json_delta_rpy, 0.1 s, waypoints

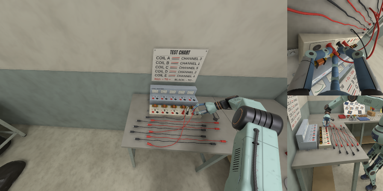R 593 -180 67, 17 73 -66, 7 66 75, 18, tips 0 -17 147, 15 8 147, -15 8 148. Base. Camera 56 215 691, 75 5 -66, 6 -100 0

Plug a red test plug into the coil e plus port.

{"arm": {"position": {"x": 0.0, "y": 0.5, "z": -0.2}, "rotation": {"roll": -0.1, "pitch": 0.3, "yaw": 0.0}, "grip": 0.10, "thumb": {"thumb_x": 0.0, "thumb_y": 3.1, "thumb_z": 0.1}, "index": {"index_x": -0.5, "index_y": 0.0, "index_z": -0.3}, "middle": {"middle_x": 0.4, "middle_y": 0.0, "middle_z": -0.2}}, "base": {"forward": -0.3, "left": -0.1, "turn_left": 0.0}}
